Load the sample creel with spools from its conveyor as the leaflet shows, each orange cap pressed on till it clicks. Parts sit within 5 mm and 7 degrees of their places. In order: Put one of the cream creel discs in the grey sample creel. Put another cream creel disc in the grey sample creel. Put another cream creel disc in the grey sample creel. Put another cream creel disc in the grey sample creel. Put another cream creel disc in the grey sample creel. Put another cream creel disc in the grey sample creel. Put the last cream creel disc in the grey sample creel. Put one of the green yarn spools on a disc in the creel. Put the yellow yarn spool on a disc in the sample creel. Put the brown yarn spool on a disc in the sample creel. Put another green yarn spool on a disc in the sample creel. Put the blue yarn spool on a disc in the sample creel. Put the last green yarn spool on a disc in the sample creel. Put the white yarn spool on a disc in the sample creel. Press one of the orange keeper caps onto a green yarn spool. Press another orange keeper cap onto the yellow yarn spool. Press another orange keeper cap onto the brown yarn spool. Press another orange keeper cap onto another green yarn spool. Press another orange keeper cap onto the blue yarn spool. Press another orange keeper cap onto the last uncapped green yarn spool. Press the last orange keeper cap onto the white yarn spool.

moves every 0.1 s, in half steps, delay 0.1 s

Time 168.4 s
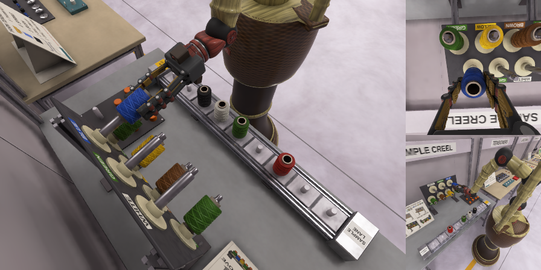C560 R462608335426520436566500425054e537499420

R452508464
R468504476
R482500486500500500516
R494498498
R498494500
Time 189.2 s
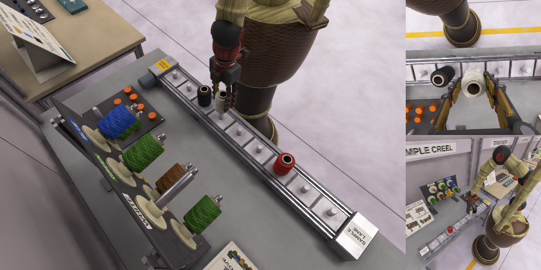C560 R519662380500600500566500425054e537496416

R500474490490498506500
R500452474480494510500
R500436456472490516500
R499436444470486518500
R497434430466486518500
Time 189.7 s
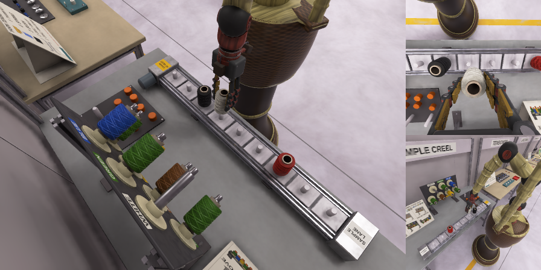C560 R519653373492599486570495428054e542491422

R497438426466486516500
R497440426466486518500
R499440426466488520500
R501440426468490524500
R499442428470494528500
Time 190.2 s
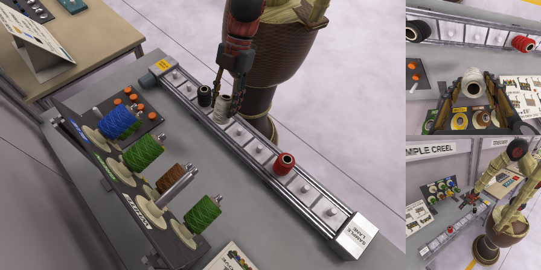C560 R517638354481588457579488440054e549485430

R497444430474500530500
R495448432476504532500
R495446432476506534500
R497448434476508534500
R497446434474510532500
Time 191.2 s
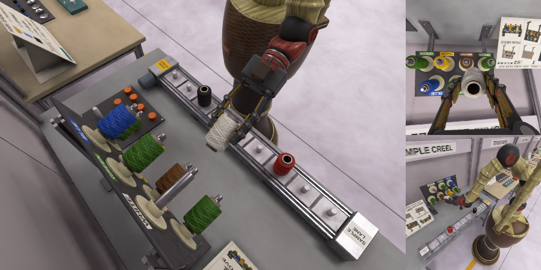C560 R515612318437540434573502432054e562490413

R499452446476514522500
R500462460482512516500
R502476480490506508500
hold
R500494504498500500500
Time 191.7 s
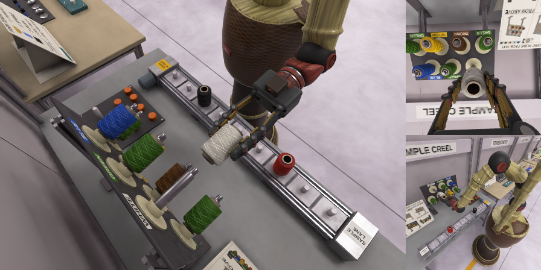C560 R515604306426521436565500424054e566498403

hold
hold
R488502488
R474504478
R466506474
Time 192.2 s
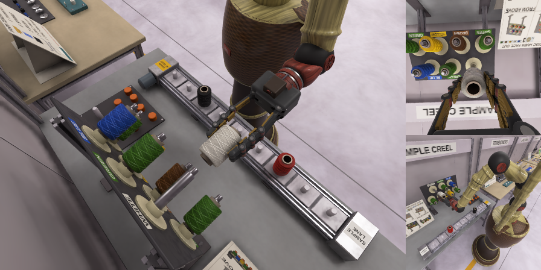C560 R513604305426521436565500424054e566498402

R470502480
R476502484
R478500484
R474502480
R466506474
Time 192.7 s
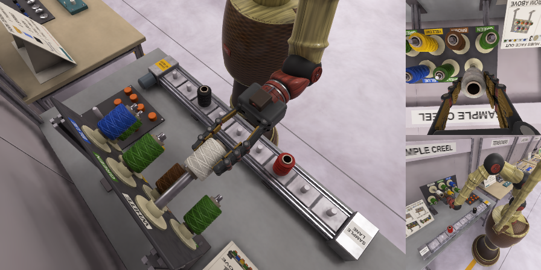C560 R506606298426521436565500424054e562502399

R456508466
R448510457
R448510457
R454508464
R468504476
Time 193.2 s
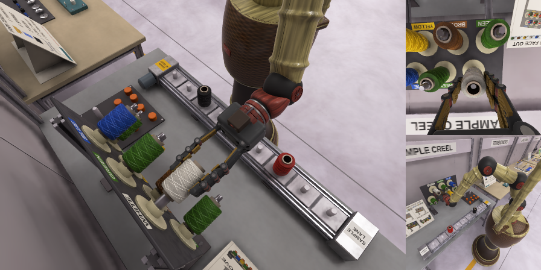C560 R493610288426521436565500424054e555508393

R480500486498498500516
hold
hold
R500494502
hold
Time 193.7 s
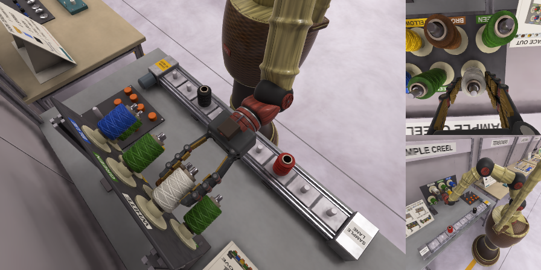C560 R490610285426520436566500425065e552511391

hold
hold
hold
R526490524
R550482545
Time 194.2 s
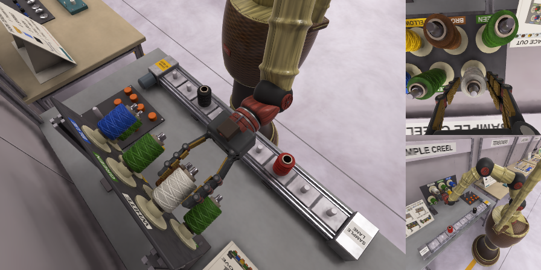C560 R490611285426520436566500425071e552511390

R573474565
R575476575502500500477
R545498590512498498500
R505522598522494494500
R471540602528494492500
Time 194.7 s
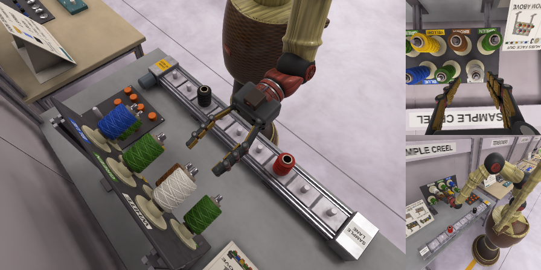C560 R504608303428524435567503426071e560501399

R453546600528494490500
R449550597528496488500
R449550595526498486500
R449548593526498486500
R447548591524498484500
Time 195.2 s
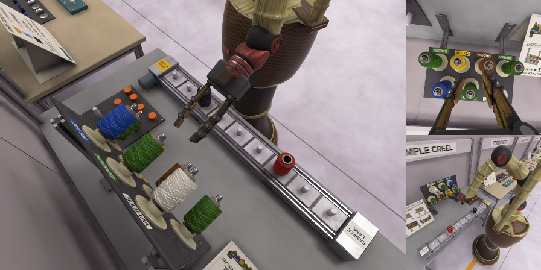C560 R492621326434546440571513431048e551494410

R445548589524498482500e446492523
R441548589522500482500e444494521
R441548587520500480500e444498521
R441552587520502480500e444504523
R439548587518502480500e442506523
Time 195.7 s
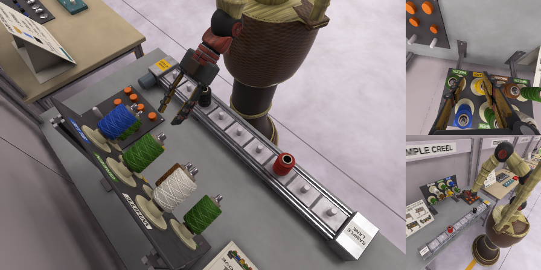C560 R477634348444566450575514435048e538492418

R439548585518502478500
R437548583516504476500
R437550583516506478500
R435552583516508478500
R435550579516508480500
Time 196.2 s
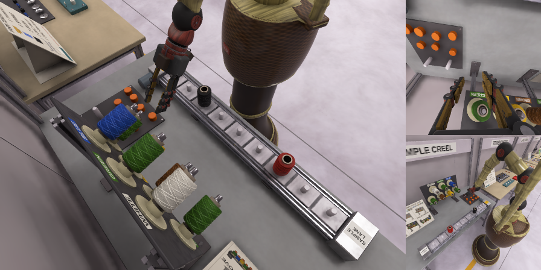C560 R461648369457582462576510435048e522495425

R433550577518510482500
R431550577518512482500
R427550575518514482500e432546511
R425550575518512482500
R423550573516510480500
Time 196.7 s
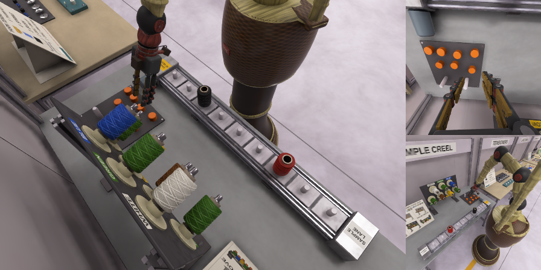C560 R443662387470593480571508430048e505503429

R419548571514510480500
R419550565514510478500
R417552559514508478500
R413550549512506480500
R414550541512504480500
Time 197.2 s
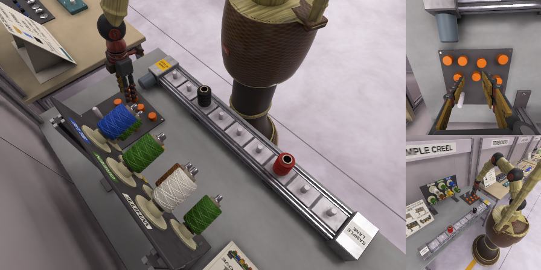C560 R422676403488599494567503426048e486518433

R426540527510504484500
R442528515506502488500
R468512506502500494500
hold
hold
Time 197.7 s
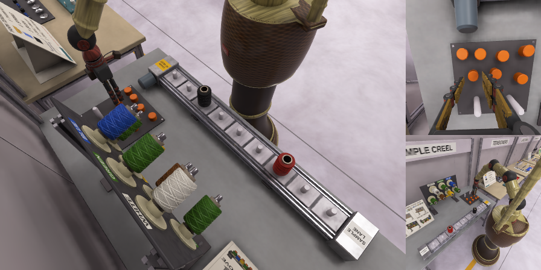C560 R406685408501600500566499425048e473536435

hold
hold
hold
hold
R498500500
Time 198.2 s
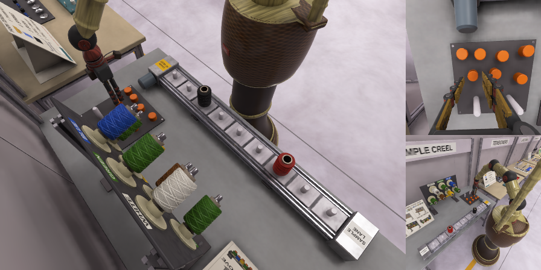C560 R407684408500600500566500425048e473536434

hold
R500498500
R502496500
hold
hold
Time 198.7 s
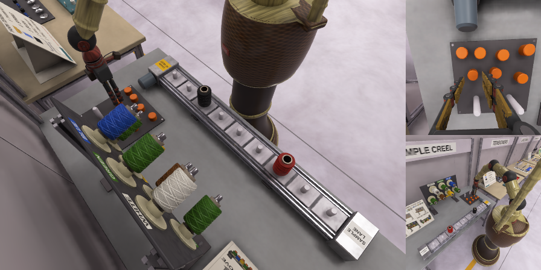C560 R406685407500600500566500425048e473537434

R502514504
R502532506
R504542506
R502534502
R500528502
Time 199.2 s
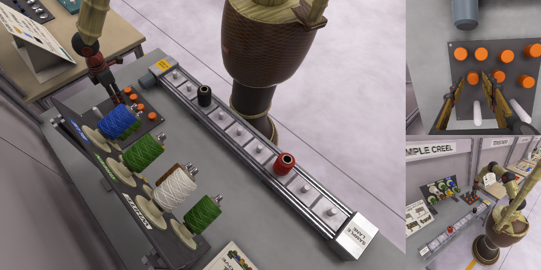C560 R407691408500600500566500425048e471541434

R502524502
hold
R502502502
hold
R502498502500500500470
hold
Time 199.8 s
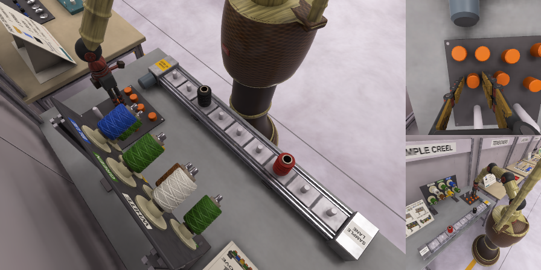C560 R406696408500600500566500425048e470546433

hold
hold
hold
hold
hold
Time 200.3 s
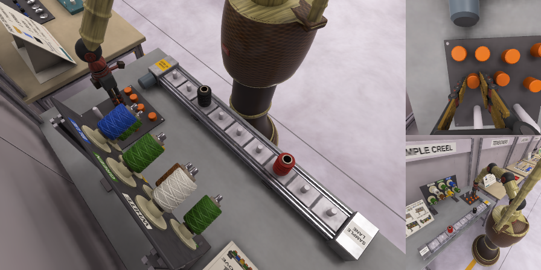C560 R406696408500600500566500425032e470546433

hold
R502492502
R502478502
R502462502
R502454502
